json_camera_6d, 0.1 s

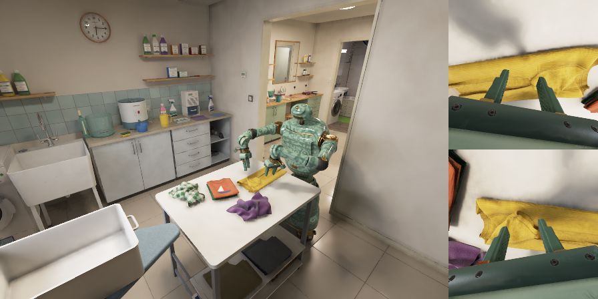R 171 137 1542, 16 96 21, 44 -26 86, 50. L 324 172 1461, -10 80 59, -94 12 -31, 49. Base. Camera 1637, -2 -92 -40
{"right": {"position": [0.171, 0.137, 1.542], "rotation": [-0.882, 0.042, 0.470, 0.444, -0.262, 0.857], "gripper": 0.050}, "left": {"position": [0.324, 0.172, 1.461], "rotation": [0.318, 0.588, -0.744, -0.943, 0.117, -0.311], "gripper": 0.049}, "base": [0.000, 0.000, 0.000]}

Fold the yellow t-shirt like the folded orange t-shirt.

{"right": {"position": [0.173, 0.139, 1.542], "rotation": [-0.795, 0.044, 0.605, 0.576, -0.258, 0.775], "gripper": 0.050}, "left": {"position": [0.309, 0.180, 1.449], "rotation": [0.416, 0.605, -0.679, -0.899, 0.160, -0.408], "gripper": 0.049}, "base": [0.000, 0.000, 0.000]}
